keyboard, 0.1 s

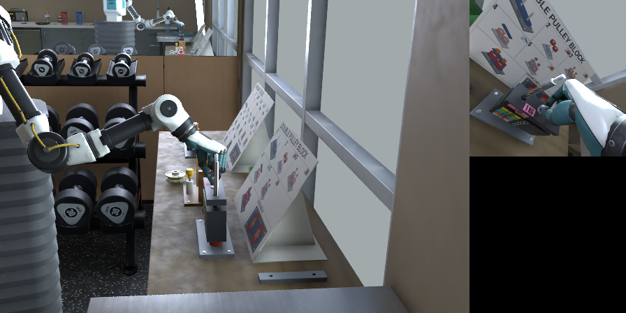R -43 490 1359, 10 98 -16, 99 -8 11, 0, tips 16 44 123, 17 50 124, 7 45 63, -10 43 56, -22 41 51. Base. Camera 661, 1 30 95, 100 -2 0

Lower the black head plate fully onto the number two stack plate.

> f1
